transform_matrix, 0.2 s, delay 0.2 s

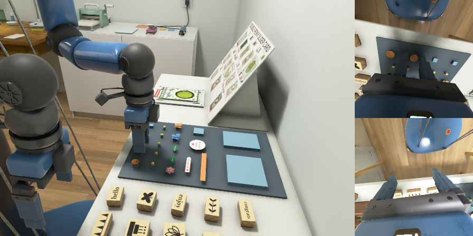R 230 -216 869, -8 0 -100, 0 100 0, 94. L 354 2 835, 0 0 -100, 8 100 0, 31. Base. Camera 461 -508 1226, -3 86 -52, 100 6 4
right matrix: -0.996 0.003 -0.085 0.230 0.003 1.000 0.000 -0.216 0.085 0.000 -0.996 0.869; gripper: 0.094
left matrix: -0.997 0.076 0.001 0.354 0.076 0.997 0.004 0.002 -0.001 0.004 -1.000 0.835; gripper: 0.031
base: 0.000 0.000 0.000

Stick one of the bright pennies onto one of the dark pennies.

left matrix: -0.997 0.076 0.002 0.354 0.076 0.997 0.001 0.002 -0.002 0.001 -1.000 0.831; gripper: 0.013
